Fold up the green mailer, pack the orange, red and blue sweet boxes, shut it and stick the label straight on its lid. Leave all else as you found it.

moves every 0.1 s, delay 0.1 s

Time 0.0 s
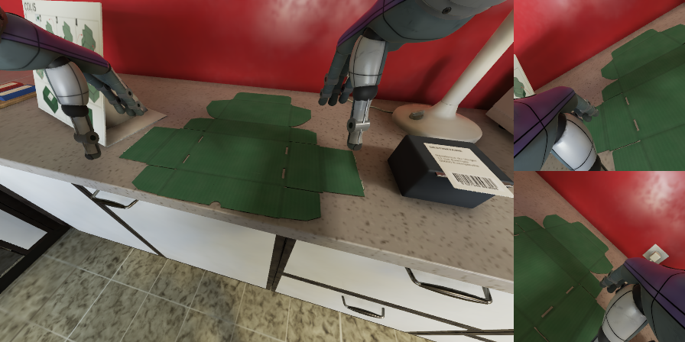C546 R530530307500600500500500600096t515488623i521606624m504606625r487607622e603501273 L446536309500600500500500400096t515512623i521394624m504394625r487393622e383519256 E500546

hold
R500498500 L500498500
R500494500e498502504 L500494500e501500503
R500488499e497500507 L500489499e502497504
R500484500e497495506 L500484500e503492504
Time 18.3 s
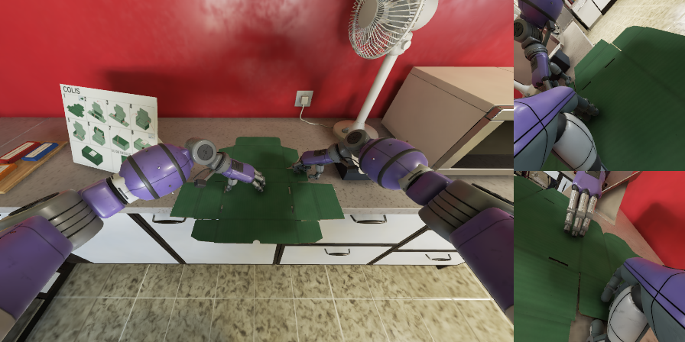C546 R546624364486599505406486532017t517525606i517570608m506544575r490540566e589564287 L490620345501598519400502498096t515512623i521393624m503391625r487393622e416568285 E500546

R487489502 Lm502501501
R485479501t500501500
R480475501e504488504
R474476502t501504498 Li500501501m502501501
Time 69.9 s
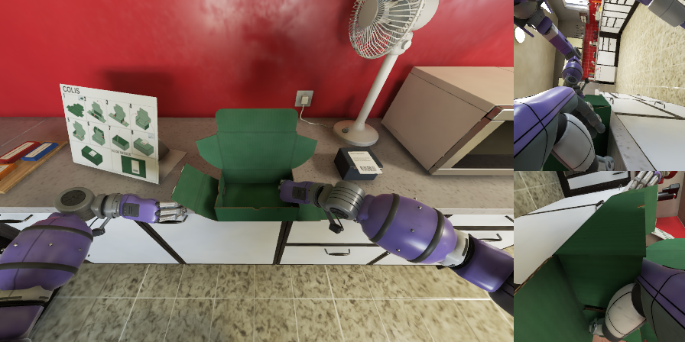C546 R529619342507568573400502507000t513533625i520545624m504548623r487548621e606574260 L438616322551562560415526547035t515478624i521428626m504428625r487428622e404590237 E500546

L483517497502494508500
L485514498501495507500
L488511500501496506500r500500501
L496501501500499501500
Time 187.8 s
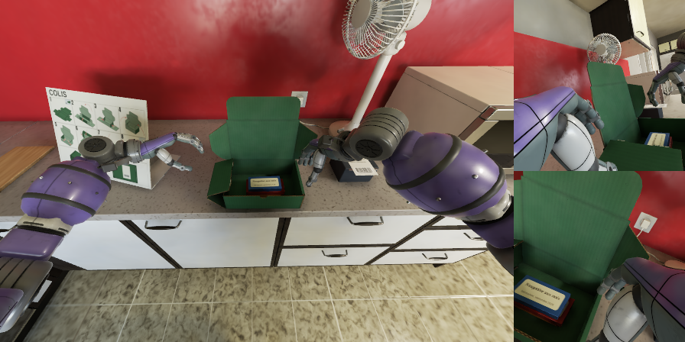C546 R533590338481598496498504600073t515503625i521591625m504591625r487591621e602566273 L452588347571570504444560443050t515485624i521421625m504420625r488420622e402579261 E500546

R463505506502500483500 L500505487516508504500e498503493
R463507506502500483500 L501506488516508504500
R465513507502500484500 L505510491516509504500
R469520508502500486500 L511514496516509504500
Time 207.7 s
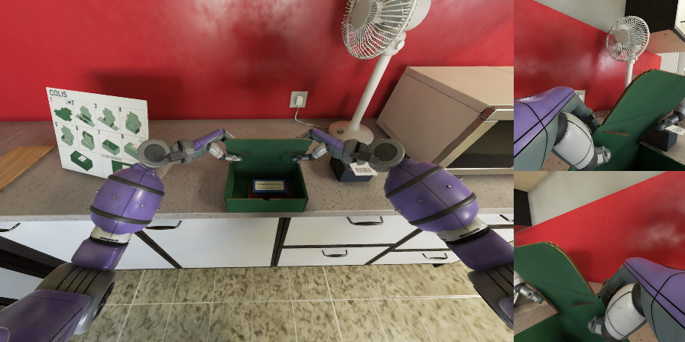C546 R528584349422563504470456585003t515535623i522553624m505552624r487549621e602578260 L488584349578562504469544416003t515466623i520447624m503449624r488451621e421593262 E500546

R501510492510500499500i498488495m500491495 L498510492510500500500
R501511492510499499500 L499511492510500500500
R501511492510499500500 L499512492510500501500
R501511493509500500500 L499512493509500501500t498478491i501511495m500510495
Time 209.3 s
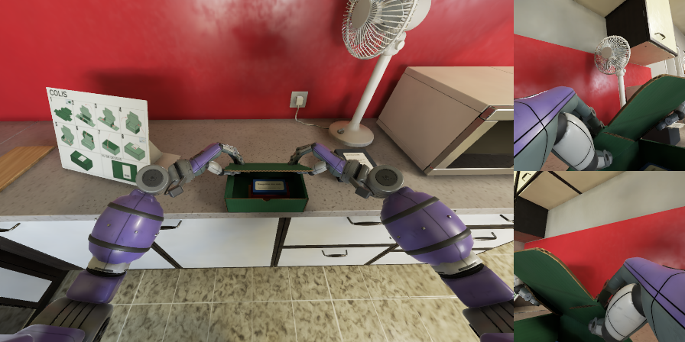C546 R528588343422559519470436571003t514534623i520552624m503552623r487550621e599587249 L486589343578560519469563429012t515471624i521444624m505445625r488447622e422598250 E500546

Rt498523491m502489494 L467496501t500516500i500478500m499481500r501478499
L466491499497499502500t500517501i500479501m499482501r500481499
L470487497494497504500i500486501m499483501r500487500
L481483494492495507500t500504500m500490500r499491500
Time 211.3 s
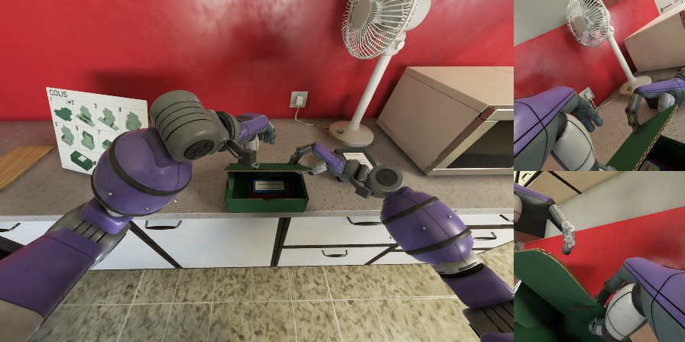C546 R528589343422559519470437571004t513533624i521551624m502552624r488550621e599587249 L507569330524593526456534417059t514490624i522416626m504416625r488415622e426579283 E500546

L504527490
R500499500500500500500i499496498m500488493 L500529496t502503501
L499531502
R501498500t502526490i500499499m498489493 L499529508t501504501
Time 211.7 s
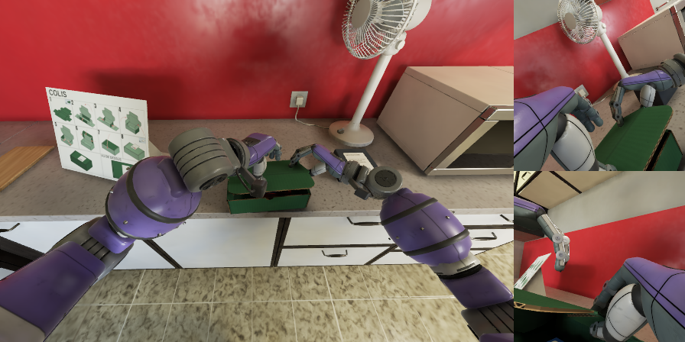C546 R528590343422559520470436571004t510531624i520548623m507551623r487553622e598588249 L509577327524593526456535417058t515488624i522416626m504416625r488415622e425583278 E500546

Rt504526491i500501500m497490494r501493497 L499526512t499503500
L499521515
Rt506526491i500501501 L499517515t497501500
L499513515t496499500
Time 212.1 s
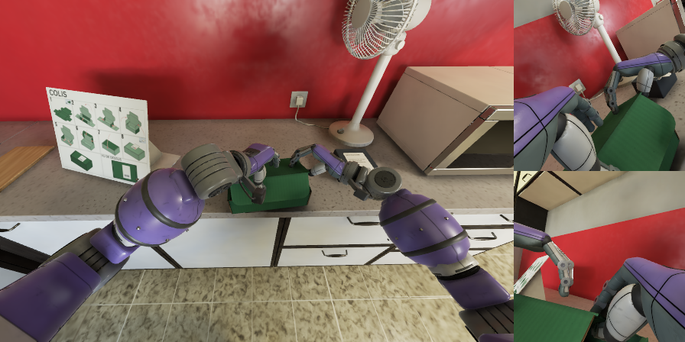C546 R528590343422558521471435570003t509531624i520548622m508551623r487554622e598588249 L509586331524594525456534417062t518493625i522416626m504416625r488415622e424586274 E500546

Rt506526490m497489493 L499510515t495497500
L498507511t495495500
Rt507526490i500498499m499488493 Lt495494500
Lt498494500i499503500m500502500r500504500
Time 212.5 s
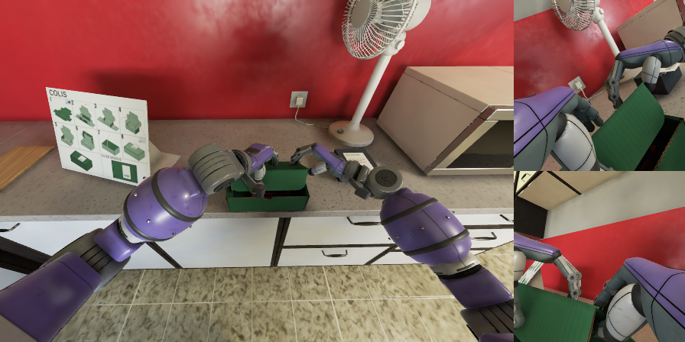C546 R528589343422559520470436571004t509532624i520550624m502552623r488550621e598588249 L509590336524594525456534417063t516494624i522416626m504416625r488415622e424586274 E500546

Lt499493500i499504500r500506500
Rt507525490i500496498r501497499
L499503502t500494500
R500503497501500500500 L501507505500499500500
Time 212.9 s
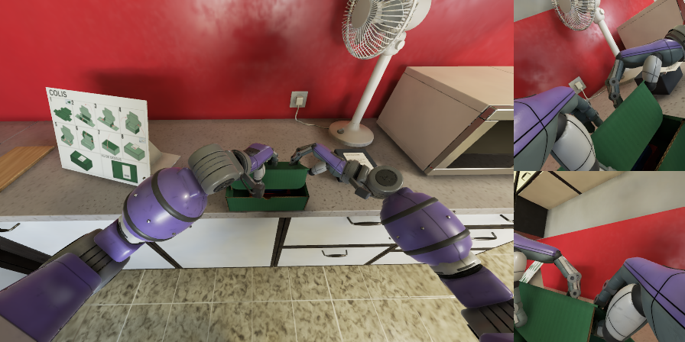C546 R528589343422559520470436571004t511533624i521551624m504552623r488551621e599588249 L509590336524594526456534417061t515493624i521417626m504417625r488420622e424586274 E500546

R500506495504500500500 L502512507
R499507495505499500500 L501513504500499500500t499493500i501500500
R498507495504499500500 L500512500t499493500
R498507495504499500500 L500510498
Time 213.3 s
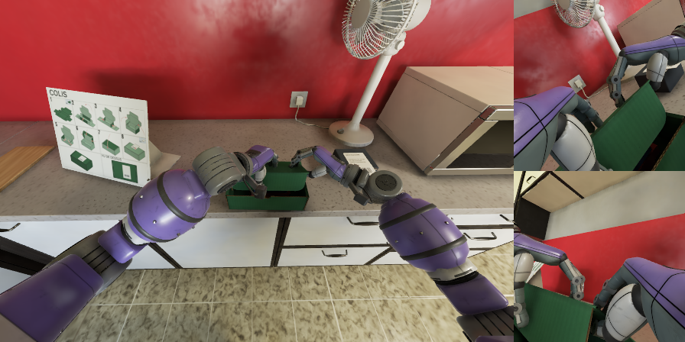C546 R529591342422557525470431566004t511532624i521551623m504551623r488550621e596590247 L509592337524594526457534417063t515496624i521418625m504418625r488421622e425587274 E500546

R498507495505499499500t507525491r500498499 L500509497i500501500
R498508495504499499500t508526490 L500507497t500492501
R499508495504499500500 L500505497i500502500
Lt499492500i500503500m500502500
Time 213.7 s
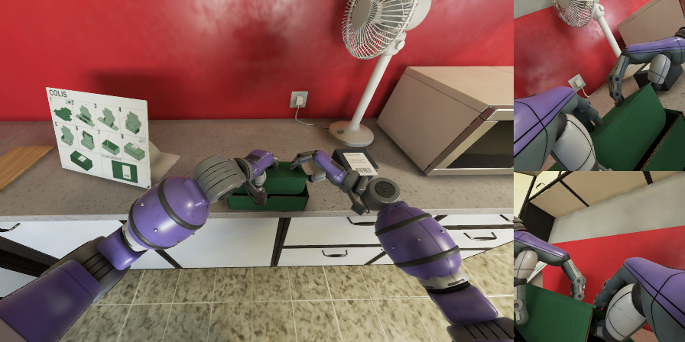C546 R529593341422555531470425559004t512532624i521551623m504552623r488551621e591595243 L509595335524593527457535417064t515495624i521416625m504416625r488421622e425589271 E500546

R498504498 Lm500503500
R498504498
hold
Rt507520493i500497499m501490495r500498499 Lt499495500
R498503498t502507499i500499500m500497499r500499500 Lt500498500i500501500m500501500
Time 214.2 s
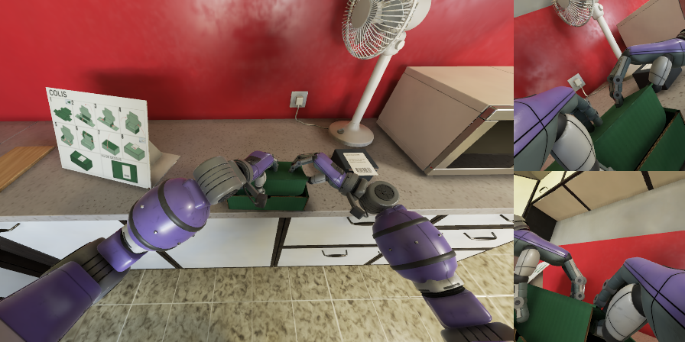C546 R529594340422554532471424557004t512533624i521551623m504552623r488551621e591595242 L509595335524593527457535416063t515494624i521416625m504416625r488421622e425589271 E500546

R498502498t499500500i500501500m499500500r500501500 Lt500501500i500499500m500499500r500499500
R498501499t500499500i500501500m499501500r500501500 L500501500t500501500i500498500m500498500r500498500
R500501499t501499500i500502500m500502500r500502500 Lt499500500i500497500m500497500r500497500
R509501499t501498499i500503500m500503500r500503500 Lt499500500i500497500m500497500r500497500
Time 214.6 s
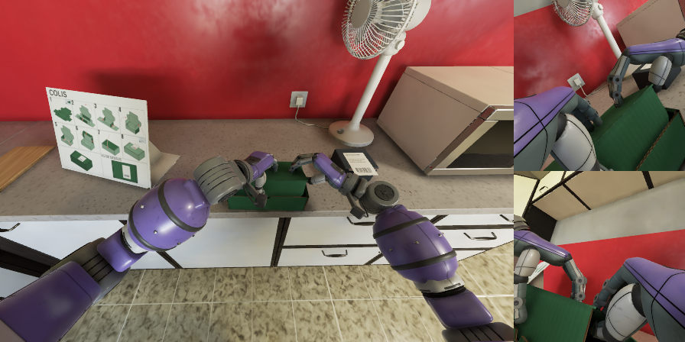C546 R528594340422554531470424558007t511530624i521552624m504552623r488552621e591595242 L509595335524593526457534416068t517498624i520414625m503415625r488420622e425589271 E500546

R519502500t502496499i500508500m500508500r500508500 Lt498500500i500497500m500497500r500497500
R529500500t503493499i500513501m500514501r500513499
R534497500t503493500i500512501m500512502r500510500e514491496
R536493500497502498500t502498501r500509501e521486496 Le498497502
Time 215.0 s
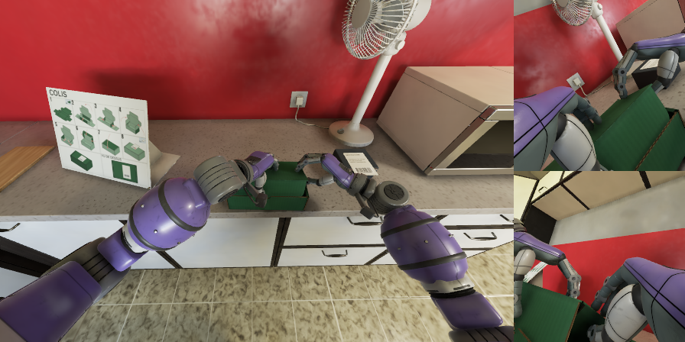C546 R536594340422555530470425559021t513525623i521561624m504562623r488561621e593594241 L509595335524594526457534416073t517499624i520411625m503412625r488417622e425589271 E500546

R534490501494505495500t501502501i500503501e524481495 L499501500t497499501
R526489502492507493500e529475494 L500503496500501500500
R517490503490509491500i500501500m500501500 L500505491500503500500
R512492503488510490500 L500505486t499500500i501502500m501500500r500494500
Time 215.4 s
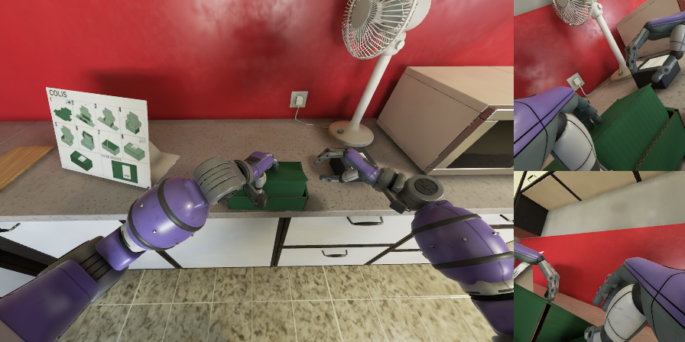C546 R550590340428562531469431566030t515523624i521569625m504568625r488569622e604586239 L509596334524594526457534417074t515499625i520410625m503411625r488416622e424588271 E500546

R512490503488511490500 L500505482t501495500i501507501m501504500r500500499
R512490502488511490500 L500508483t501494500r500502500
R512490502488510491500 L501512485
R511491503489510491500 L501514488t500502500i500497500m500498500r500494500
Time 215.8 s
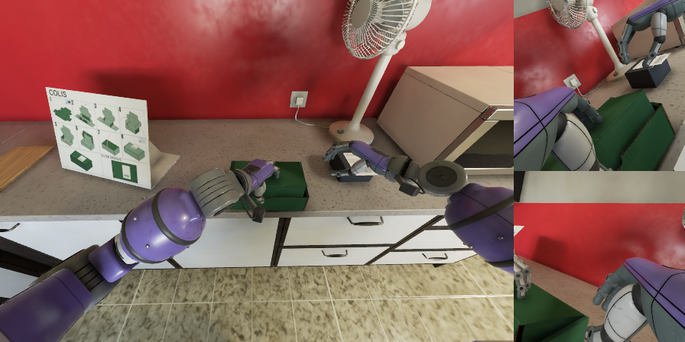C546 R557586342445579528472452583030t515524624i521569625m504569625r488570622e620561241 L509598327524593526455534418067t515494625i521413626m504411625r488416621e422591266 E500546

R512490504488510490500 L500515491r500493500
R513490504488511490500 L500514495t500503499i500495499
R514492502489511490500 L500511498i500499500
R520492498493512489500 L500506499
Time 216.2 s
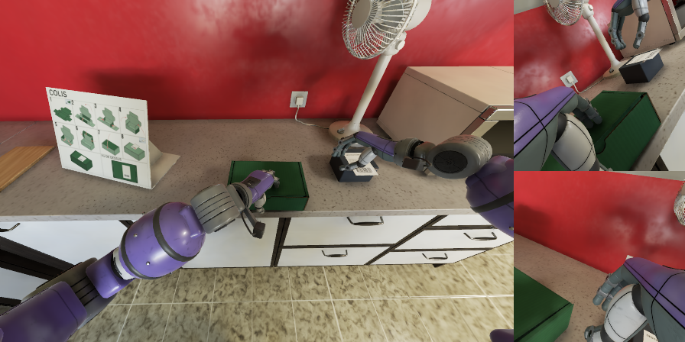C546 R563583343461590520481471594030t515524624i521569625m504569625r488570622e622555245 L509604324525594525455534418073t515497625i521409625m504408625r488410622e421593262 E500546

R527494493497512488500 Li500501500
R533498486503511489500 Lm500503500
R535502482508509490500 L500502500
R531502481510506491500 Lm501504500
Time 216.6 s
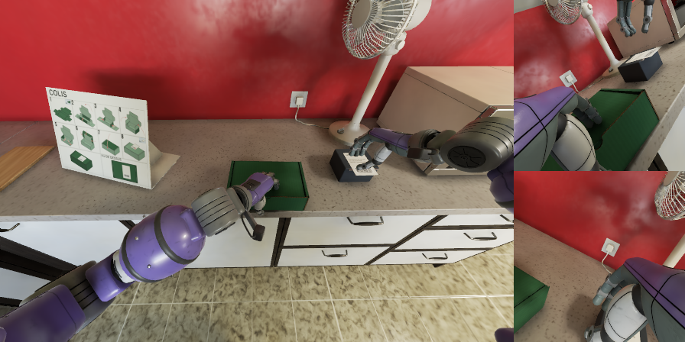C546 R575581340478595523492475596030t515524624i521569625m504569625r488570622e625546240 L509605324525593526455535418073t515497624i521410625m504407625r488409622e421593261 E500546

R527503482510505492500e501429482 Lm501505500
R525504482509504493500
R525502485508504494500 Lm500506500
R519502489506504495500
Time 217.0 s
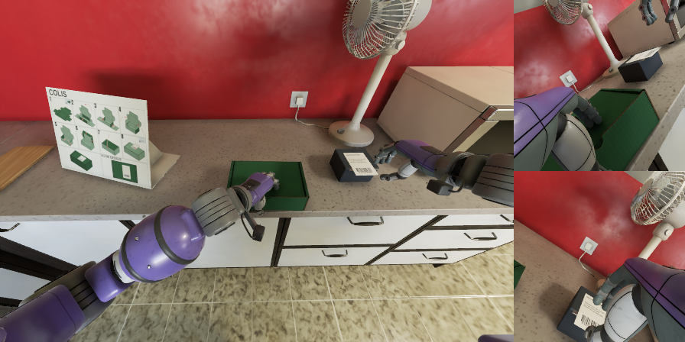C546 R589582332494591540496460591030t515524624i521569625m504569625r488570622e627517229 L509605324525593526455535418073t515497624i521410625m505407625r488409622e421593261 E500546

R509501495 Lm500506500
Lm500507500
hold
Lm500508501
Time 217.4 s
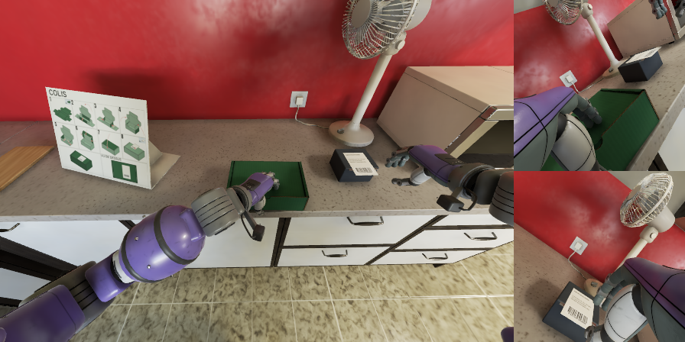C546 R593582330498590544497456590030t515524624i521569625m504569625r488570622e627517227 L509605324525593526455535418073t515497624i521410625m504408625r488409622e421593261 E500546

L500498499t500495500i500504500m500506500r500504500
L500489499t500489500i500510500m500510500r500509500
L498478501499501501500t500487500i500512500m500512500r500512500
R501500500 L493469505499504502500t500489500i500511500m500512500r500511500
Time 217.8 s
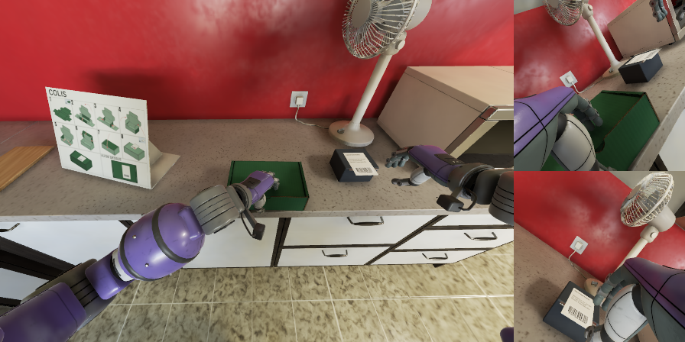C546 R593582330498590544497456590030t515524624i521569625m504569625r488570622e627517227 L509602323524594525455534418058t515489624i521417625m504416625r488416622e421592262 E500546

L485470508498508504500t500495500i500502500m500501500r500505500
L477480511496512507500t500502500i500501500m500501500r500501500
L472490513495515509500t500498500i500502500m500503500r500502500
L470493514495516509500t501492499i500506499m500504499r500502500
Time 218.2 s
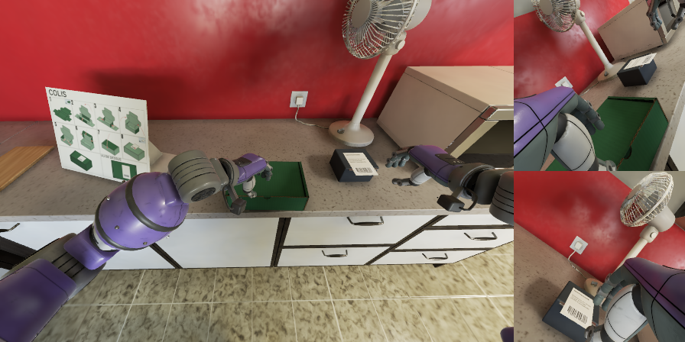C546 R593582330498590544497456590030t515524624i521569625m504569625r488570622e627517227 L500591327518597517438525425045t515484624i521424625m504423625r488424622e413580272 E500546

L470493514495516508500t500500501i500501500m500501500r500501500
L470494514495515508500t500499500i500501500m500501500
L470494514495515509500t500502500i500499500
L470494513495515509500
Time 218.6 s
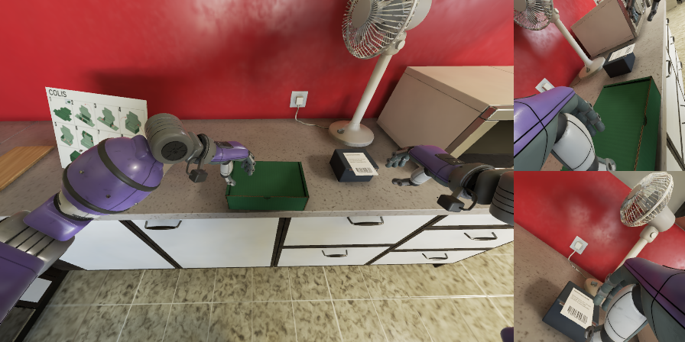C546 R593582330498590544497456590030t515524624i521569625m504569625r488570622e627517227 L488589333510599508422512439040t515480624i521426625m504425625r488425622e406571275 E500546

L472494513495515509500
L472494513495516509500
L474495511495514508500
L479496509496511506500
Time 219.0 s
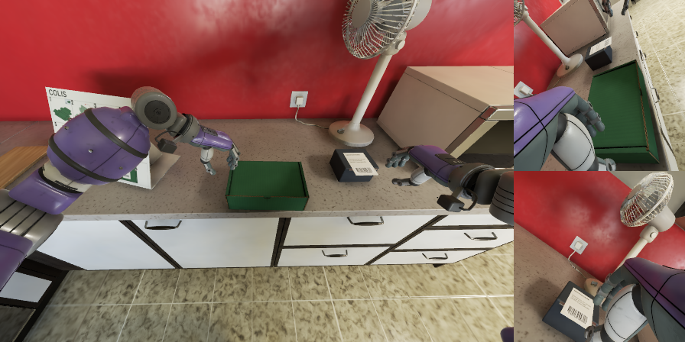C546 R593582330498590544497456590030t515524624i521569625m504569625r488570622e627517227 L473586338496600499408496460040t515481624i521426625m504426625r488425622e405561281 E500546

L486497506498508504500
hold
L499500501
hold
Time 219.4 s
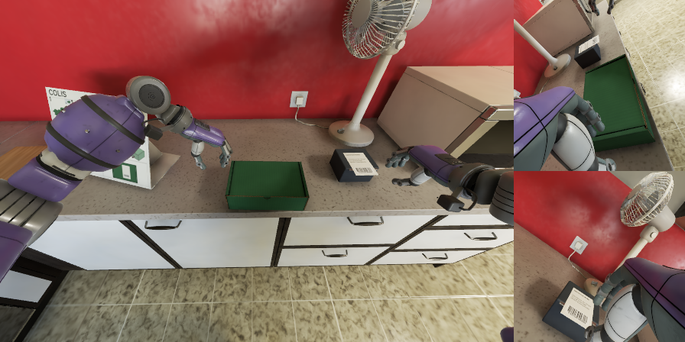C546 R593582330498590544497456590030t515524624i521569625m504569625r488570622e627517227 L469585340492600497406492467040t515481624i521426625m504426625r488425622e405559282 E500546

L500500500500500501500
hold
hold
R501505501504500500500
R501510503508500500500
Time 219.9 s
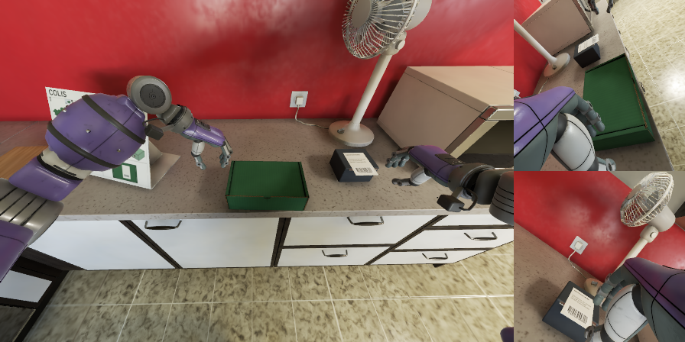C546 R593582330498590544497456590030t515524624i521569625m504569625r488570622e627518227 L469585340492600497406491467040t515481624i521426625m504426625r488425622e406559282 E500546

R501515505512500500500
R501519507515500500500
R500522508517500501500
R500523508518500501500
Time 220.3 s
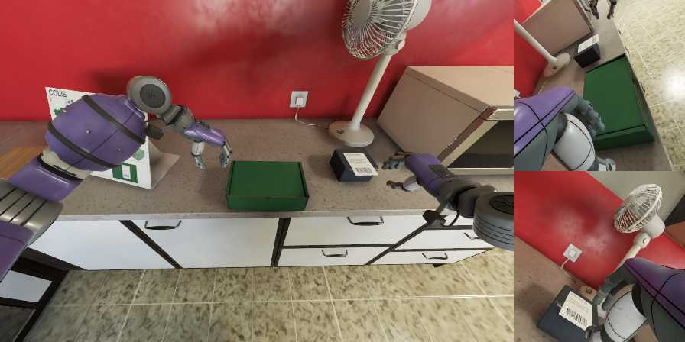C546 R594588332498582558497442581030t515524624i521569625m504569625r488570622e628525228 L469585340492600497406491467040t515481624i521426625m504426625r488425622e406559282 E500546

R500523508518500500500
R499523508518500500500
R499522509518500501500
R500520512516500501500
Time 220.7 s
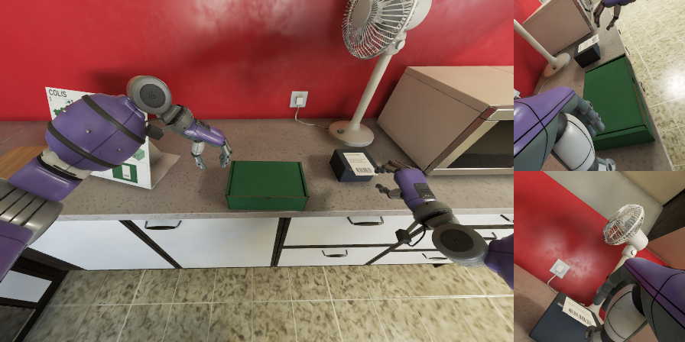C546 R593597337497563578498422563030t515524624i521569625m504569625r488570622e627539235 L469585340492600497406491467040t515481624i521426625m504426625r488425622e406559282 E500546

R499515517511500500500
R499508522506500500500
R499503523503500500500
R500502520502500500500
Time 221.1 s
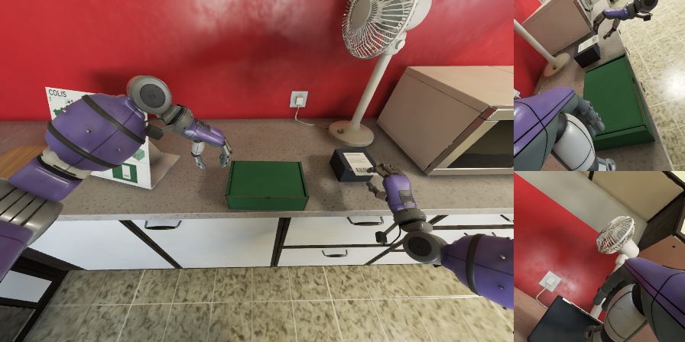C546 R593603345496548588499412548030t515524624i521569625m504569625r488570622e623554243 L469585340492600497406491467040t515481624i521426625m504426625r488425622e406559282 E500546

R500501513
hold
hold
hold
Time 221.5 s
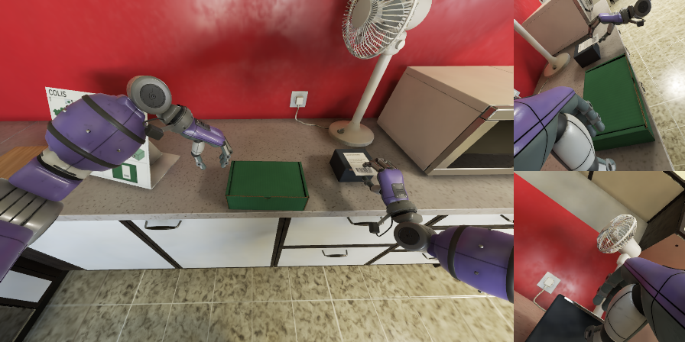C546 R593603350496547588499412547030t515524624i521569625m504569625r488570622e621556245 L469585340492600497406491467040t515481624i521426625m504426625r488425622e406559282 E500546

hold
hold
R500501500
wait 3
Rt500505500i500496500m500496500r500494500
hold
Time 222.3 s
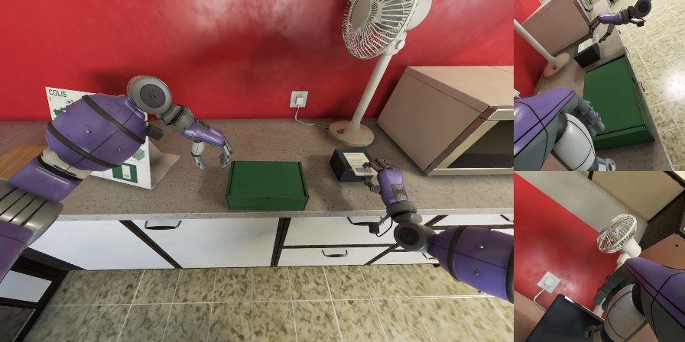C546 R593604350496547588499412547030t515524624i521569625m504569625r488569622e621556245 L469585340492600497406491467040t515481624i521426625m504426625r488425622e406559282 E500546

Rt500505500i500496500m500496500r500494500
Rt500505500i500496500m500496500r500494500
Rt500504500i500496500m500496500r500494500
Rt500504500i500496500m500496500r500494500
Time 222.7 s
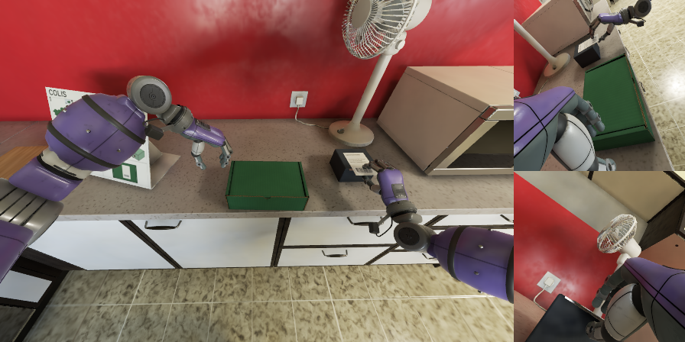C546 R593604350496547588499412547019t515530624i521564625m504564625r488562622e621556245 L469585340492600497406491467040t515481624i521426625m504426625r488425622e406559282 E500546

Rt500504500i500496500m500496500r500494500
Rt500505500i500496500m500496500r500494499
Rt500505500i500496500m500496500r500495499
Rt500505500i500496500m500496500
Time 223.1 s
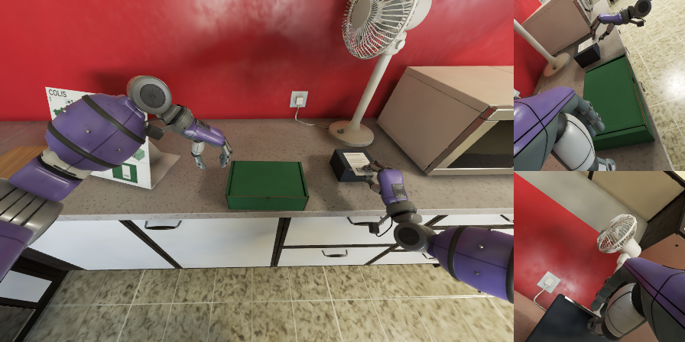C546 R593604350496547588499412547007t515536625i521558625m504558625r488554622e621556245 L469585340492600497406491467040t515481624i521426625m504426625r488425622e406559282 E500546

Rt500505500i500496500m500496500r499500500
Rt500505500i500495500m500496500
Rt500503499i500499500m499500500r500499499
Rt501508497i499497498m500499499r501497499
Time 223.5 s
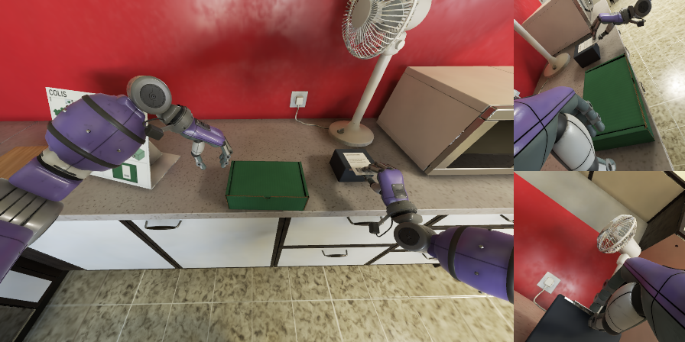C546 R593604350496547588498412547002t515539625i521555626m504555626r487554622e622556245 L469585340492600497406491467040t515481624i521426625m504426625r488425622e406559282 E500546

Rt501513495i499494497m500497498
Rt501515495i499492497m501495498
Rt501513495r501497499
R501501500m500495498
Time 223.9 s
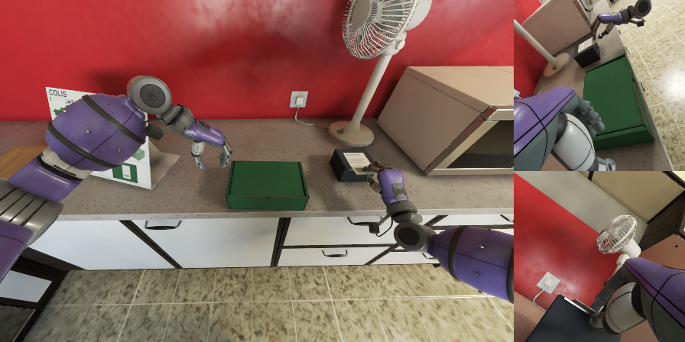C546 R593603350496547588498412547000t515542624i521555625m504555625r487553622e622556245 L469585340492600497406491467040t515481624i521426625m504426625r488425622e406559282 E500546

R501497499i500492497r500496498
R500489497
R500480492
R501473486
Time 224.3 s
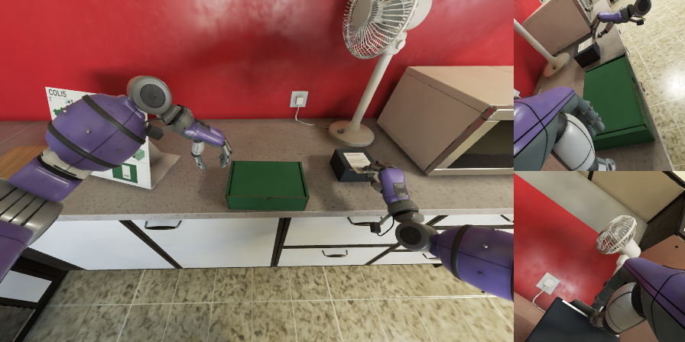C546 R593601349496547588498412547000t515543624i521554625m504555625r487552621e622555244 L469585340492600497406491467040t515481624i521426625m504426625r488425622e406559282 E500546

R501469484i499492497r500500501
R501468482
R501468475
R501470465
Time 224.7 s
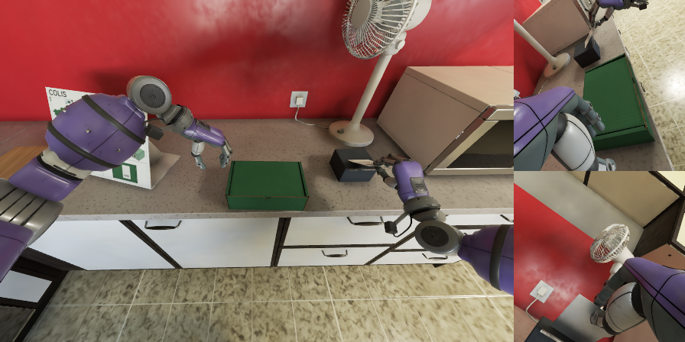C546 R593587341496547588499412547000t515543623i521554625m504554625r487550621e627539235 L469585340492600497406491467040t515481624i521426625m504426625r488425622e406559282 E500546

R494475462t501510497r500499499 L502500503499501501500
R481481466 L507501509498502502500
R467488479500501501500 L512503518497504503500
R455495496500501502500 L518504526496507505500
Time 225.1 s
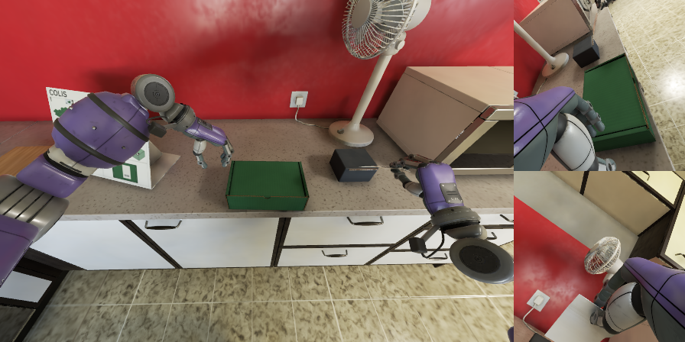C546 R590578328497547588499412547000t515543624i521554625m504554625r487550620e628529230 L471585342490599496406490469040t515481624i521426625m504426625r488425622e408558285 E500546

R448500508 L521503530495508506500
R448501512500500502500 L522503531495508506500
R449501511500500502500e487546530 L519503526496507505500
R448500511500500502500i499491496m501495497e483546533 L515502519497506504500
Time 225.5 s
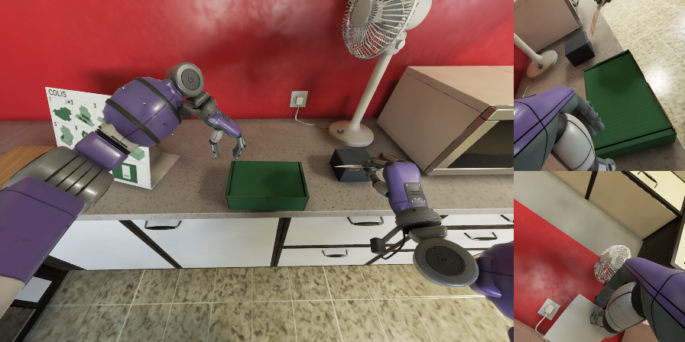C546 R569577328497547588502412547000t515544624i521554625m504555625r487549620e626542237 L478587353482598490404480480040t515481624i521426625m504426625r488425622e426553297 E500546

R447500512500500502500e477547535 L509501512499504503500
R448501512500501501500e470547536 L504501506
R447500512501501501500e464544536
R447501511500500502500e460540534
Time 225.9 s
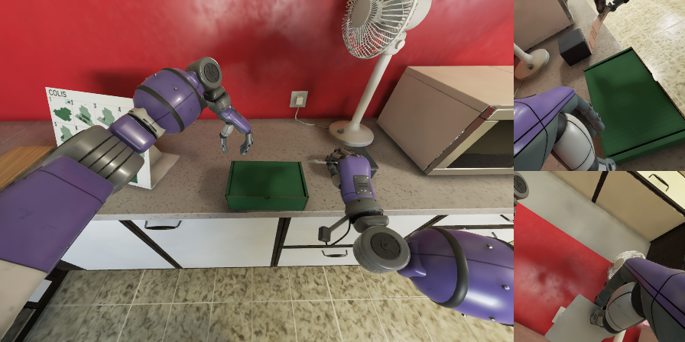C546 R543577334497547588505412547000t515543624i521554625m505554625r487549620e612568256 L483587359477597488404476487040t515481624i521426625m504426625r488425622e437548302 E500546

R449501511500500502500e458535531
R452501511500501502500e456529528
R457500509e459522524
R467501507
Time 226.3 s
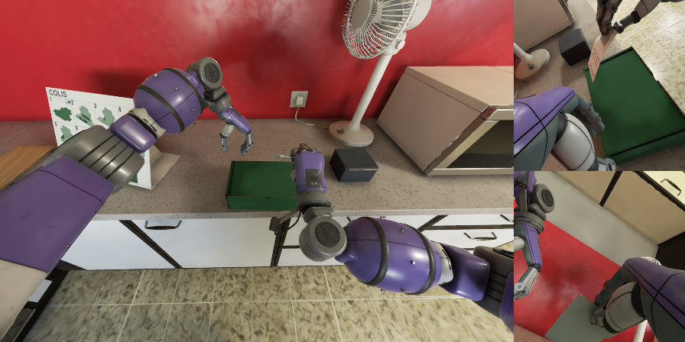C546 R524577338497547588508412547000t515543624i520554625m505554625r487549620e598579266 L483588359477597488404476487040t515481624i521426625m504426625r488425622e437548302 E500546

R480501504
R492499502500500501500
hold
hold
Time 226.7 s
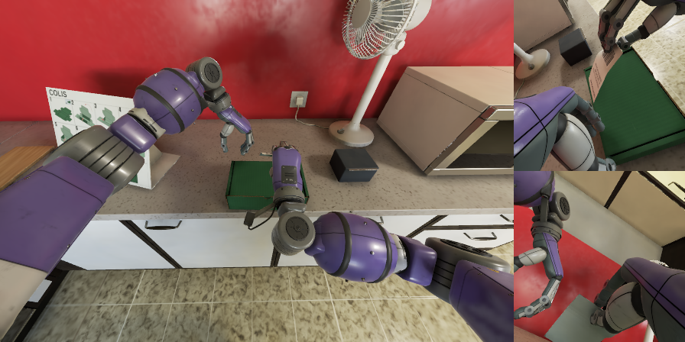C546 R514577340497547588509412547000t515543624i520554625m505554625r487549620e588583271 L483588359477597488404476487040t515481624i521426625m504426625r488425622e437548302 E500546

hold
R500510500
R500519501
R499522500
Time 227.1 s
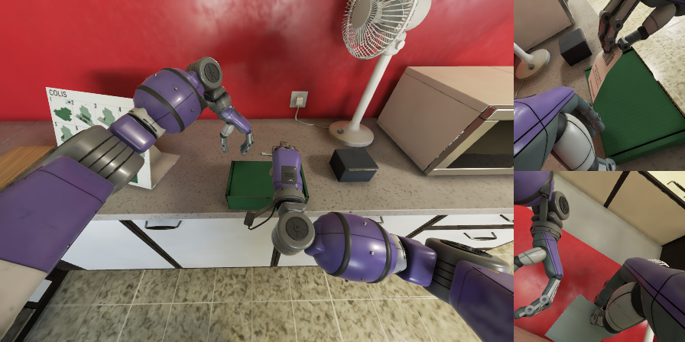C546 R514579340496547588509412547000t515543624i520554625m505554625r487549620e588584270 L483588359477597488404476487040t515481624i521426625m504426625r488425622e437548302 E500546

R499522497e499504495
R499520493e500504495
R500518491
R500517490
